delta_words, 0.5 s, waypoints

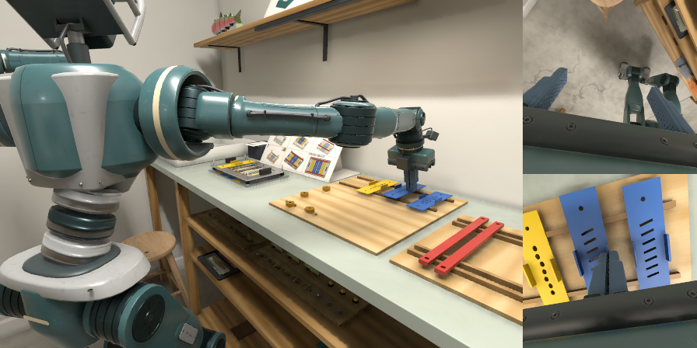R 433 284 807, 21 97 15, 58 0 -81, 2. L -617 92 1052, 0 100 0, 96 0 -29, 110. Base. Camera 327, -1 28 96, 100 3 0

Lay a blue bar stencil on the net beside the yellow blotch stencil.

R left 92 up 51 away 32 close 2 L right 0 B500500500
